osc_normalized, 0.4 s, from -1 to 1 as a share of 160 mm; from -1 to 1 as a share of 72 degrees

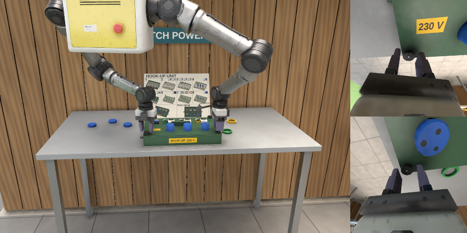R 235 -435 93, -1 0 -100, 96 26 -1, 38. L 144 -88 92, 0 0 -100, 0 -100 0, 38. Base. Camera -1127 -470 614, 93 17 -33, 19 -98 0

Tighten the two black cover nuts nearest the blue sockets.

[0.516, -0.147, 0.053, 0.002, -0.002, 0.231, -0.52, 0.458, 0.121, 0.108, 0.000, 0.000, 0.000, 0.20, 0.000, 0.000, 0.000]
